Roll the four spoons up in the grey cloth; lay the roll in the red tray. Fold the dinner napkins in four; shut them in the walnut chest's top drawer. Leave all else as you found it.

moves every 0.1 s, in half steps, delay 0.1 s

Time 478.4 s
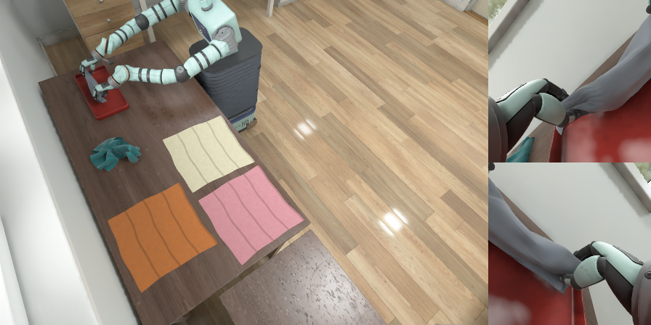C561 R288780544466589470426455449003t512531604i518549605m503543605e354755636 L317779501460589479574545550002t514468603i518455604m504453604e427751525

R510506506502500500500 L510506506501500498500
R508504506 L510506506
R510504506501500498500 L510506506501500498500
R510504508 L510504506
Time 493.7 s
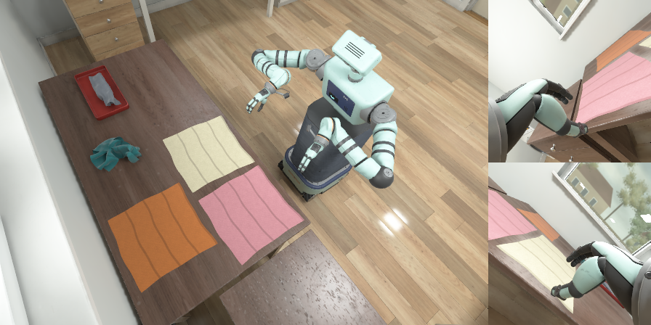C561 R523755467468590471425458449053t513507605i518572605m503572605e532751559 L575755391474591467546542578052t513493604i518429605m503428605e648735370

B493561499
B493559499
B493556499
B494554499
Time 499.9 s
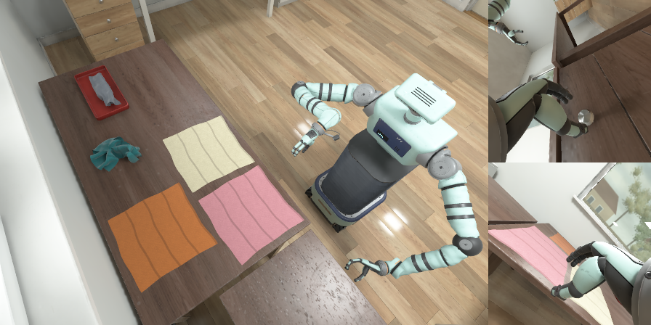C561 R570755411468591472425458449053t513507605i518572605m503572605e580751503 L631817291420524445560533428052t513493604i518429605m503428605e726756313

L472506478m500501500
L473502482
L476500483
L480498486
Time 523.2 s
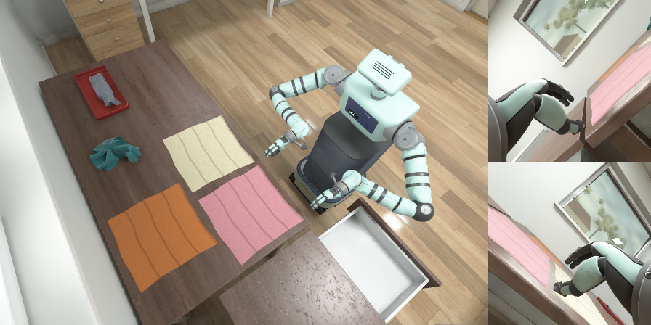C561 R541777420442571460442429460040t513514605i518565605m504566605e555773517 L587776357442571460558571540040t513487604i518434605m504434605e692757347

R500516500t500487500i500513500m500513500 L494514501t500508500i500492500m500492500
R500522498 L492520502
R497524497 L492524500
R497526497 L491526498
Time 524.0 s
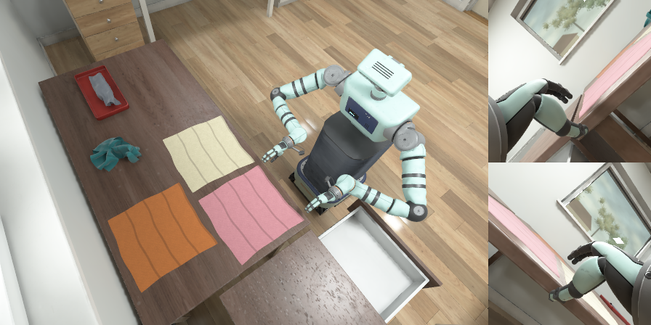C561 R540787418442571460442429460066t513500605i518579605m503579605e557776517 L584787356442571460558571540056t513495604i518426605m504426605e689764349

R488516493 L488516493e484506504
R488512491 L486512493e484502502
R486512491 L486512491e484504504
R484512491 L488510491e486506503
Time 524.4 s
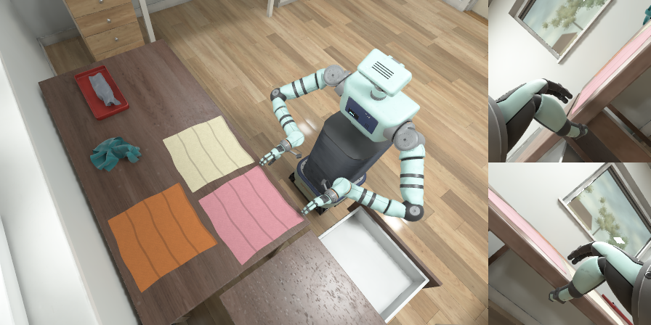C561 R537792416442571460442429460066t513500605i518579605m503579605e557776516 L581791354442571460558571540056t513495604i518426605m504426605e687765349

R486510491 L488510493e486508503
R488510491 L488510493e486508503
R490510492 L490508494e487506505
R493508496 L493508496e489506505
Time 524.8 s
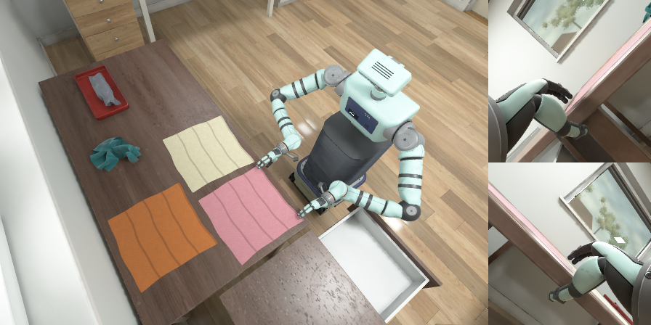C561 R533795413442571460442429460066t513500605i518579605m503579605e557776514 L577794352442571460558571540056t513495604i518426605m504426605e685767350

R496506499 L498506499e491506504
R498504499 L498504500e492504502
R498502500 L498504500e492504502
R500500500 Le494504501
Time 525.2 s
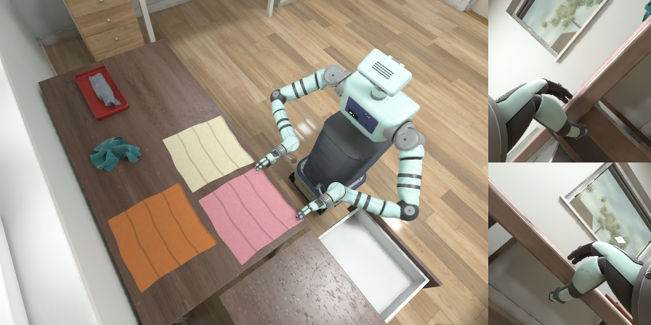C561 R532797412442571460442429460066t513500605i518579605m503579605e557776513 L576796351442571460558571540056t513495604i518426605m504426605e684768350

R500498502 L502498501500498500500
hold
hold
L500498500
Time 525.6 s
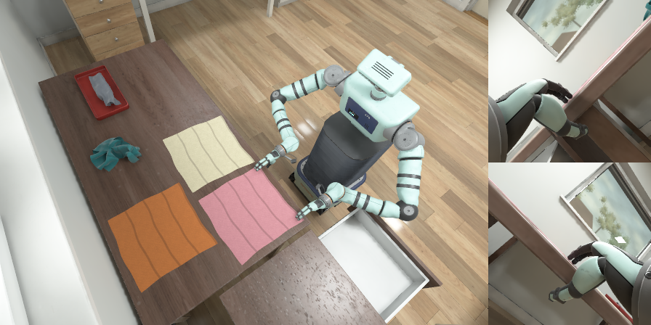C561 R532798412442571460442429460066t513500605i518579605m504579605e557776513 L576797351442571459558571541057t513495604i518425605m504426605e683768351

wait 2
R500500502 L500500502
R500504502 L500502502
Lm499501501
Rm500498500 Li500502501
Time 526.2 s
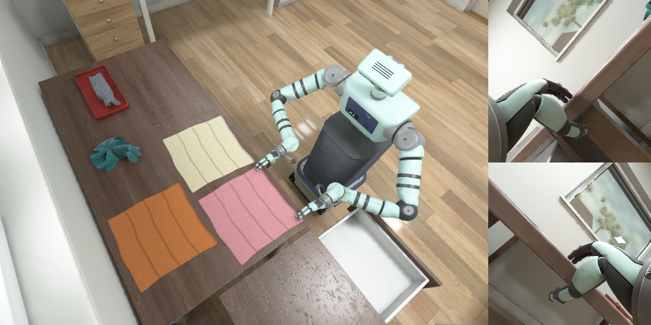C561 R532798412442570460442429460068t513500605i518580605m504580605e557776513 L576797351442571459558571541058t513495604i518425605m504425605e683769351

R500500500i500498500 L500500500
hold
Ri500497500m500497500 Li500503500
R502500501i500497501 L502500501m500503500
R505500503m500496500 L505500503
R510500506i500496501 L507500504i500504500
R512500509 L510500508
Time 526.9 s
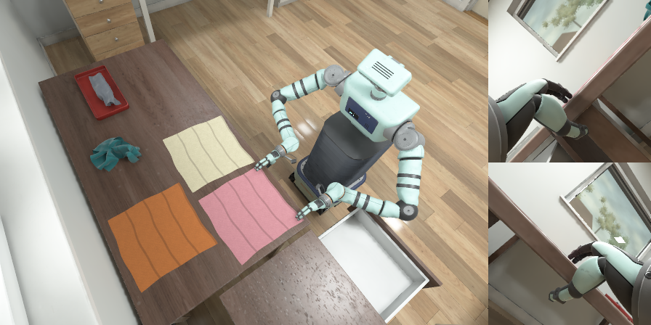C561 R532798412442570460442429460068t513500604i518581605m504581605e557777513 L576797351442570459558571540059t513495604i518424605m503424606e683769351

R515500511m500495500 L512500509m500504499
R515500511i500495500 L514500509i500505500
R515500513 L514500509m500504499
R515500513m500495500e501498506 L512500509m500504500
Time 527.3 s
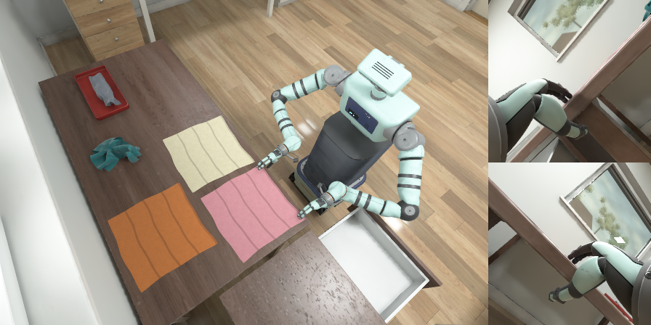C561 R535798414442570459442429460067t513500604i518580605m504580605e558778515 L579797353442570459558571540058t513495604i518425605m503425605e685769351

R515500511i500496501 L512500509
R515500511i500496501 L513500511i500505500
R517502510 L515502511
R515502511m499496501 L514502509m501504500
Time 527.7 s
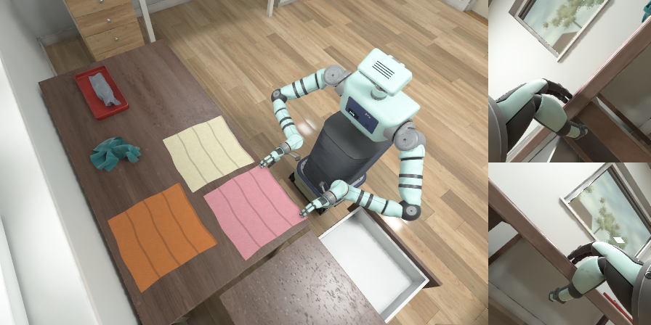C561 R538798417441570459442429460066t513500604i518579605m504578605e559779516 L581797355442570459558571540057t513495604i518426605m503426605e687769351

R515502511 L512500507e503496497
R514502509 L510500508
R510502508 L508502506m500504500
R508502506m500495500 L505502505
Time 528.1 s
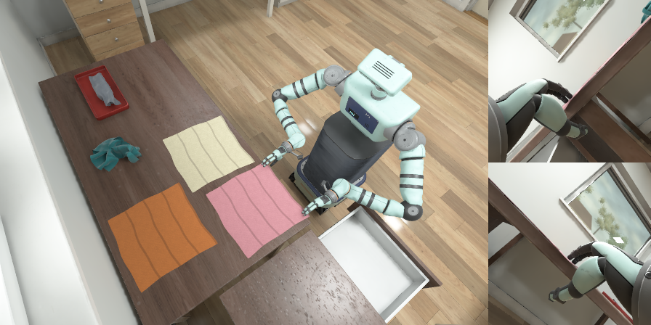C561 R541798419441570459442429460067t513500604i518579605m503579606e559780518 L584797356442570459558571540057t513495604i518426605m504426605e689769351

Ri500495500 L505500503
Li500505501
hold
L500502502m499504500
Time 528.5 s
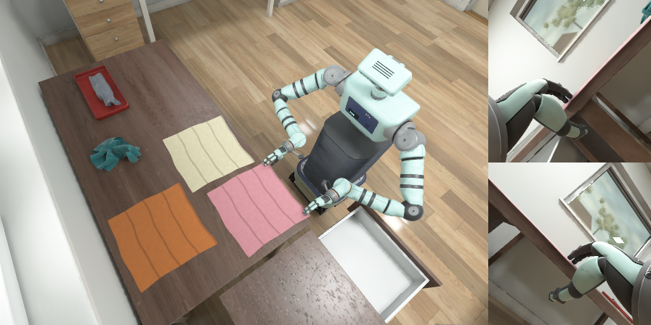C561 R542798419441570459442429460066t513500604i518579605m503579606e560781518 L585797357442570459558571540057t513495604i518426605m504426605e689769351

hold
Ri500496501 Lt500496500i500501500m500505500
Rm500495499 L498500500499500502500t500494500i500499500m500506500
L498500499497500505500t500494500m500502500
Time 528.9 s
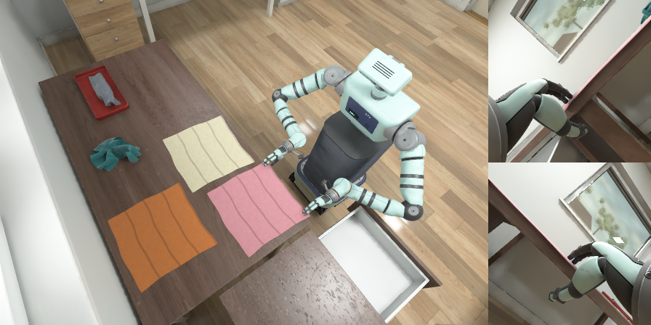C561 R542798419441570459442429460066t513500604i518578605m503579605e560781518 L585797357442570459557571540055t513494604i518426606m503427605e689769351

L495498497496500507500t500495501i500498500m500499500
L495498497496500507500t500495500m500499500
Rm500496500 L498496499496500507500
L498494500496500507500t500497500i500499500
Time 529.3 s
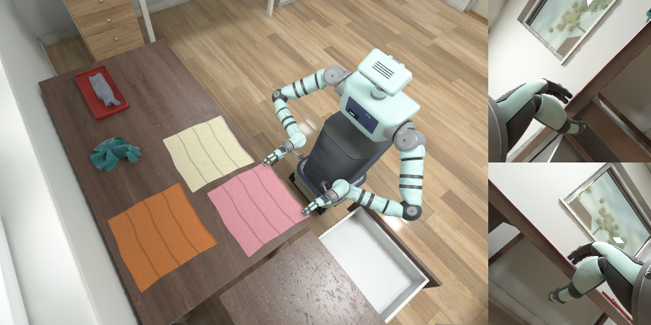C561 R542798419441570459442429460066t513500604i518578605m503578605e560781518 L584797356438565456554576538049t513488605i518424606m503427605e689771352

L498492500494500508500t500497500i500499500
Ri500497500 L498494499494500508500t500497500i500498500
Rm500497501 L498494499496500507500t500497500
L498494500496500507500t500497500
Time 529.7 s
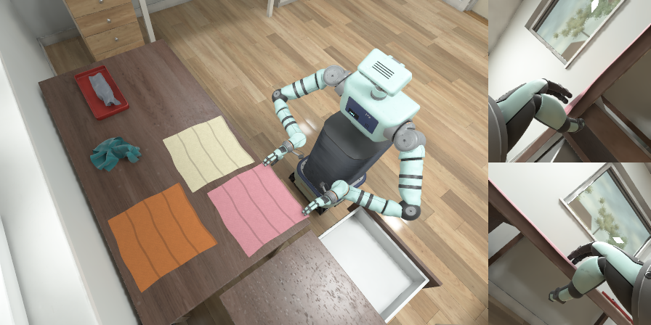C561 R542798419441570459442429460066t513500604i518578605m503578605e560781518 L583796355435560454549580534047t513484604i518423606m503427605e689773353

L498492500496500507500t500497500i500498500
L498492500
L498492499499500502500t500497500
L498492500i500498500
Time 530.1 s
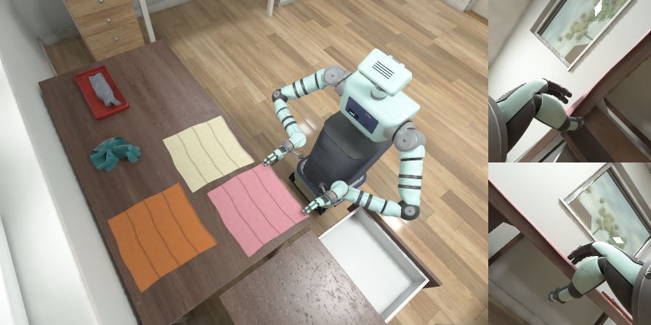C561 R542798419441570459442429460066t513500604i518578605m503578605e560781519 L582795355432556453546583533045t513481605i518421606m503427605e689774353

L500492500t500498500
L500490500t499498500
Rm500497501 L500490500t499498500i500499500
Ri500497501m500498501 L500490500t500498500i500499500e495490495
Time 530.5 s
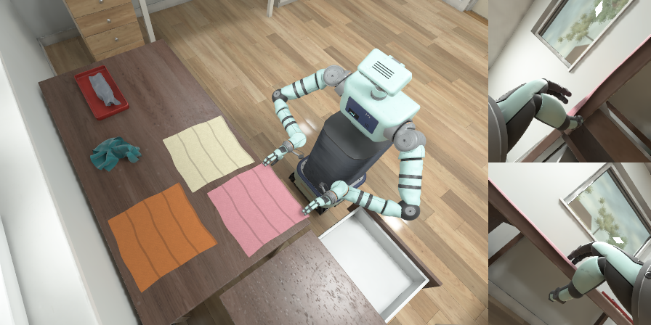C561 R542798419441570459442429460066t513500604i518578605m503578605e560781518 L582793355432556452545583532043t513479605i518419606m503427605e689773353

L500490500t500498500
L499490502t500497500i500499500
Rm500497500
Ri500497500 L500494502t500498500i500499500
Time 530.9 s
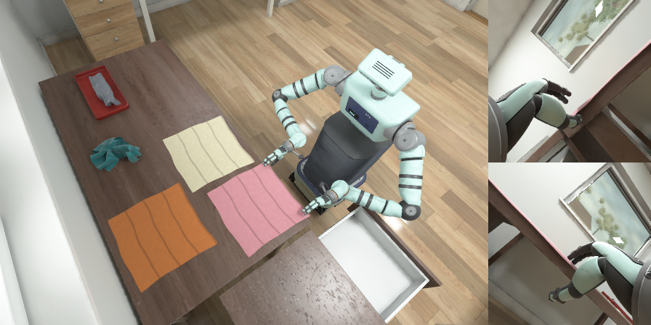C561 R542798419441570459442429460066t513500604i518578606m503579606e560781519 L582792355432556452546583532041t513476604i518418606m503427605e689772352

Lt500498500
Li500499500
hold
Lt500499500
Rm500497500 Lt500499500i500499500
Ri500498500 Lt500503500
Lt500499499i499503501m500502500
Lt499500500i499501500
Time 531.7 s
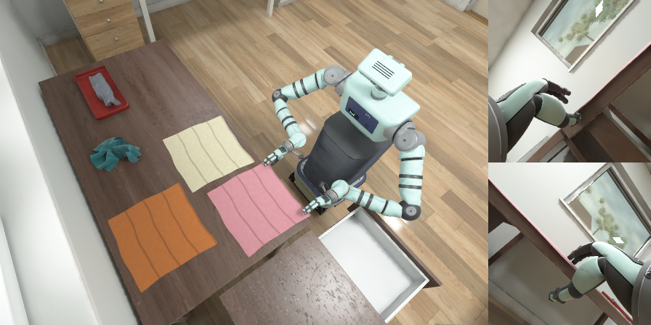C561 R542798419441570459442429460066t513500604i518579605m503579605e560781519 L582792355432556452546583532041t513475604i518415606m503427605e689772352

Lt500499500i500503500m500505500
Li500501499m500505500
Lt500499500i500502499m500505500
L499498502i500503499m500505500
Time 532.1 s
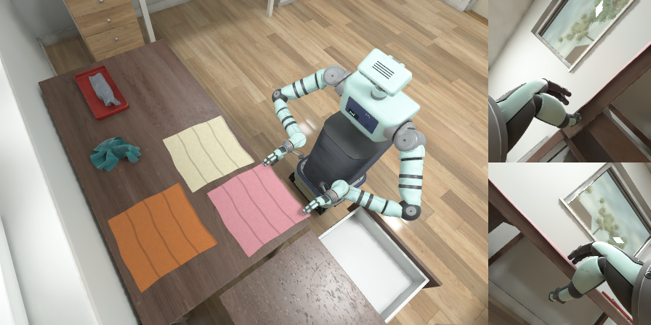C561 R542798419441570459442429460066t513500604i518579605m503579605e560781519 L582792355432556452546583532036t513474604i518419606m504432605e689772352

Ri500497501 Li500504500m500505500
Li500505500m500505500
Lt500498500i500506500m500505500
Li500505500m500505500
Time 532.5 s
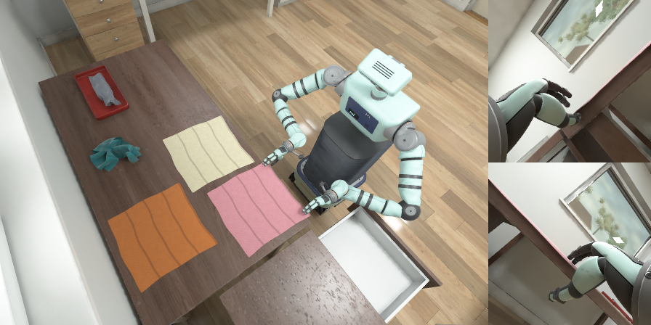C561 R542798419441570459442429460066t513500604i518579606m503579605e560781519 L582792355432556452545583532030t513473604i518424605m504438605e688772352

Lt500498500i500505500m500505500
Rm501497500 Lt500498500i500506500m500505500
Lt500498500m500505500
Ri500497500 Lt500497500i500505500m500505500
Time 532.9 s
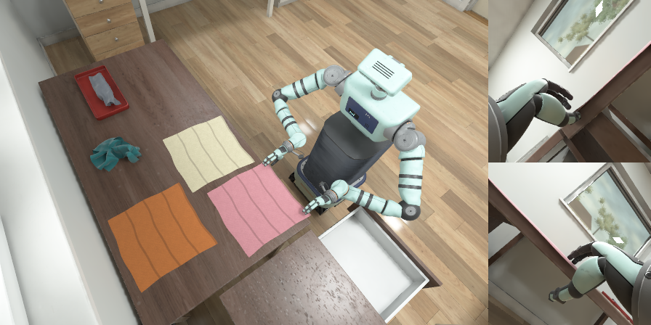C561 R542798419441570459442429460066t513500604i518579606m504579605e560781519 L582792355432556452546583532021t513471604i517431605m504444605e688772352

Li500505500m500505500
Rm500497500 Lt500497500i500505500m500506500
Lt500497500i500505500m500506500
Lt500497500i500505500m500506500
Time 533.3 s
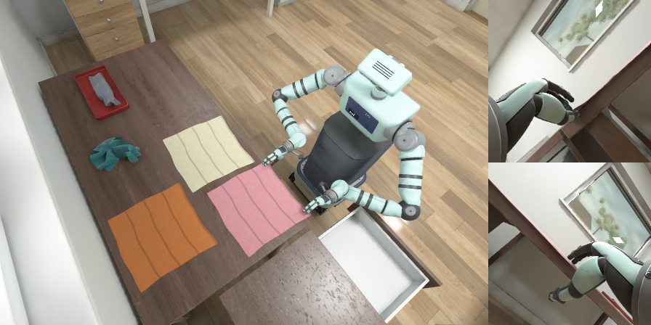C561 R542798419441570459442429460066t513500604i518579605m504579605e560781519 L582792355432556452546583532012t513468604i517436605m504450606e688772352

Lt500497500i500505500m500506500
Lt500496500i500505500m500506499
Lt500496500i500505500m500506499
Lt500496500i500505500m500506500
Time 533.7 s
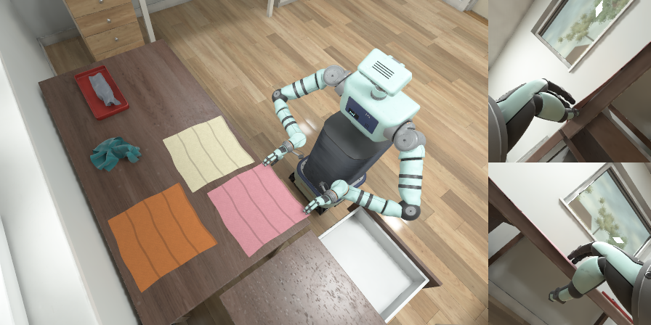C561 R542798419441570459442429460066t513500604i518579605m504579605e560781519 L582792355432556452546583532002t513464605i517442605m504457605e688772352

Lt500495500i500505500m500505500
Li500505500
Rm499497500 Li500505500
Li500505500
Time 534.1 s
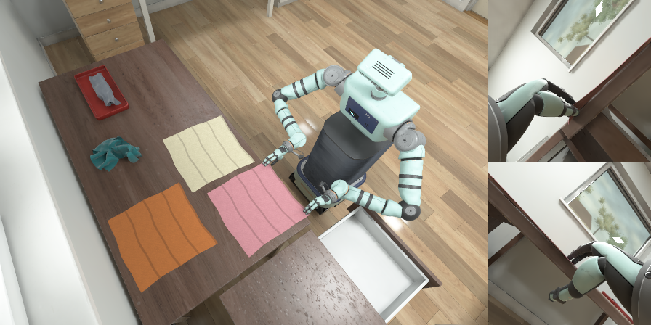C561 R542798419441570459442429460066t513500604i518579605m504579605e560781519 L581792355432556452546583532000t513463606i517448605m503459607e688772352

Li500506500
Li500506500
Li500507500
Li500508499
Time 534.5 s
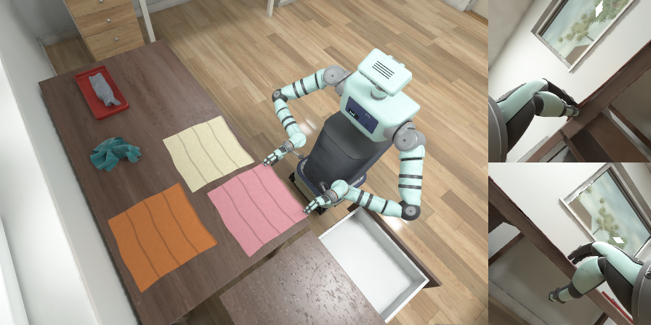C561 R542798419441570459442429460066t513500604i518579605m503579605e560781518 L582792355432556452545583532000t514464606i518452606m503459607e688772352

Li500509498
L500496502498502499500t499492498i500506498m500504498
Rm500497501 L499490504496504499500t500486496i499509497m501505497
L497482507491506498500t501480493i498511496m501507496
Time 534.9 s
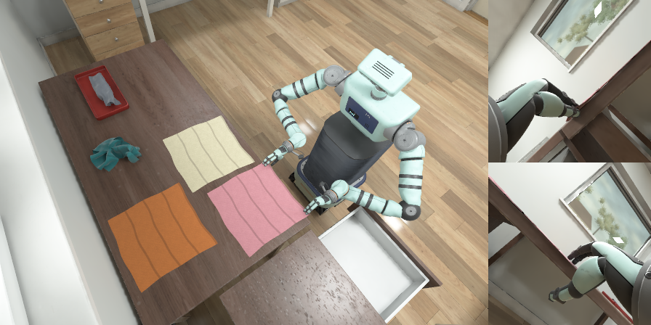C561 R542798419441570459442429460066t513500604i518579605m503579605e560781518 L581791355432556452546583531000t514466606i518456606m503460607e689771352

L496472511483508496500t501479492i498512495
L495464513476512495500
L493460516474514496500
L491458516472514494500
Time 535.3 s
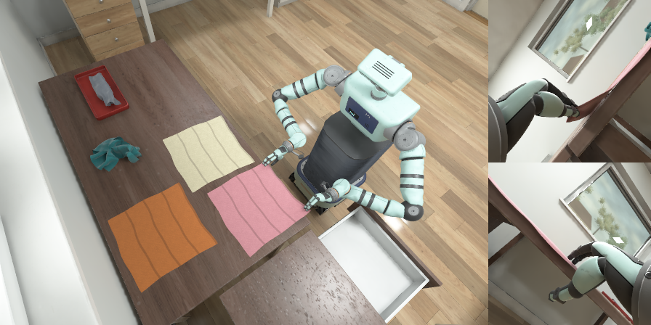C561 R542798419441570459442429460066t513500604i518579605m503579605e560781519 L580785357430551450550585515000t513464606i517456606m504461606e688767350

L488460519472516492500e489460486
Ri500496501m501497500 L487460522472516492500e485460487
L485464524473514492500e483466490
L484468526473512492500e482468492
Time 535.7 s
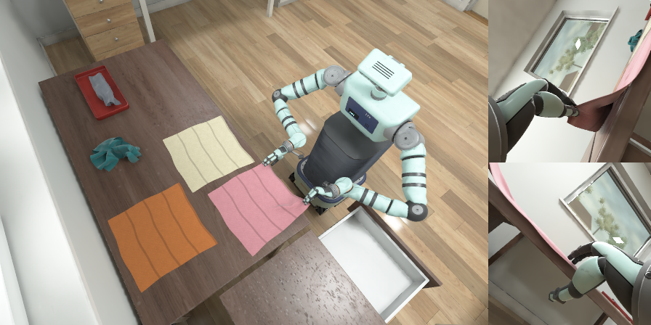C561 R542798419441570459442429460066t513500604i518579605m504579605e560781518 L577777362427544448556583491000t513464605i516455606m504461606e687759347

Rm500497500 L482466529473514492500t502481493
L482466529471514490500
Ri500497500 L482470529471512490500
L482472529473512490500
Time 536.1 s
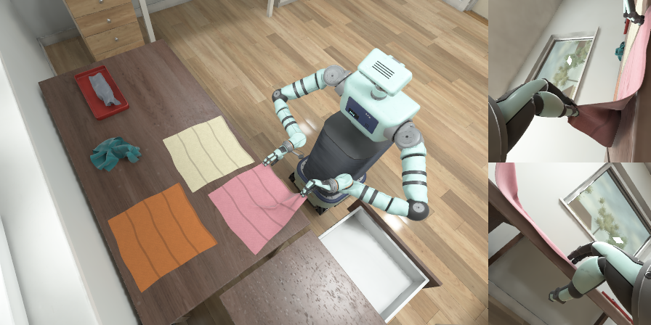C561 R542798419441570459442429460066t513500604i518578606m504579605e560781519 L573770367424537446559574468000t512464605i516455606m504461606e683752346

L479476532473512490500
L477480534471510490500
L478480536471510488500
L479482536473510488500e464466502
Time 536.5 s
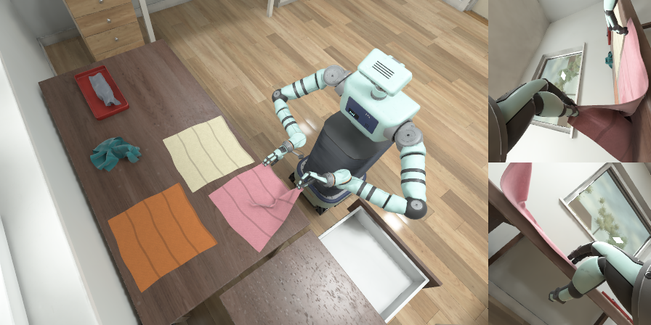C561 R542798419441570459442429460066t513500604i518579605m504579605e560781518 L568765374423531445561560449000t512464605i516455606m504461606e677747346

L479482534473510490500e464466504
L480484529475508491500e468474505
L487486522482506494500e479480505
L493490514491504496500
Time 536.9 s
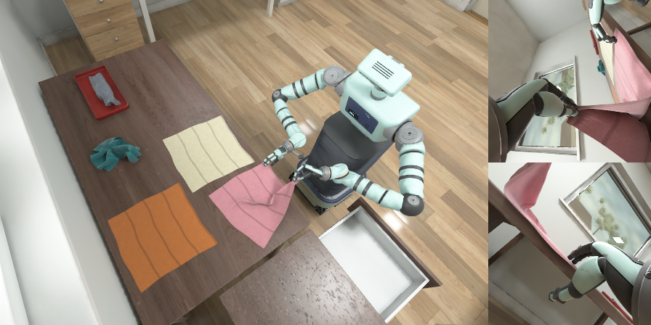C561 R542798419441570459442429460066t513500604i518579605m504579605e560781518 L564762381421526444561545434000t512464605i516456606m504461606e670740346

L497494507496502499500
hold
hold
hold
R502498501t500501500i500496500m500496500 L497498507495500497500
